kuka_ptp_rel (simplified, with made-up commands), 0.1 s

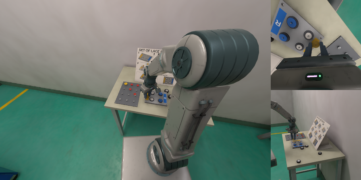R joints -8 8 -2 127 0 44 -27, 422 40 47, 0 0 -100, -54 84 0, 27. Torso joints 422. Base. Camera 3 147 582, 67 -3 -74, -4 -100 0

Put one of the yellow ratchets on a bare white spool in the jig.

PTP_REL {A1 -0.04, A2 -0.39, A3 -0.44, A4 0.02, A5 0.05, A6 0.31, A7 2.61}
GRIP(21.4)
